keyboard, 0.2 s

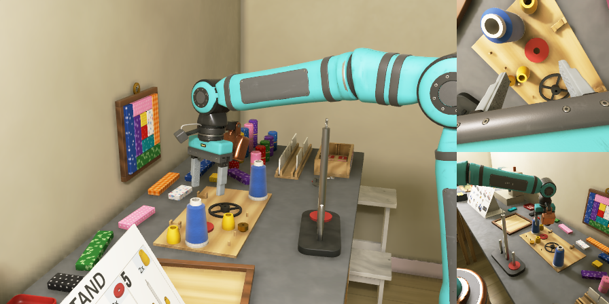R -54 449 1109, -7 99 -9, -73 1 68, 78. Base. Camera 572, 0 31 95, 100 0 0

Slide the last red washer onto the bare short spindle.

> a6 f28 s1
